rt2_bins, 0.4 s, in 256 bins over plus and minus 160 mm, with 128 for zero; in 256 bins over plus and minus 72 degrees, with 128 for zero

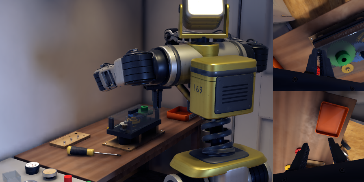R 613 -241 187, 0 0 -100, -57 -82 0, 46. L 439 -66 127, 0 0 -100, 14 99 0, 8. Base. Camera -1038 776 600, 87 -44 -24, -45 -89 0

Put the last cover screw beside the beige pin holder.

0 128 128 128 128 128 128 149 129 128 129 128 128 219 255 128 128 128
